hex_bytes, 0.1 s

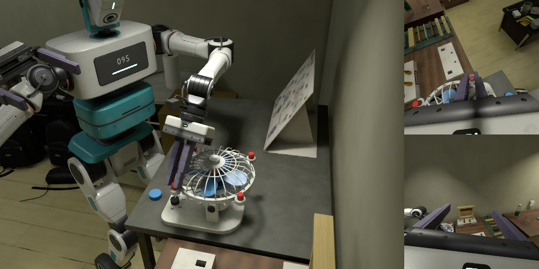R -326 272 634, 86 15 -50, -51 14 -85, 128. L -109 587 683, -32 80 -50, -84 1 54, 16. Base. Camera 773, -3 54 84, 100 6 0

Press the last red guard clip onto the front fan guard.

8008008008008008000007EE800818800800800FEF800800800
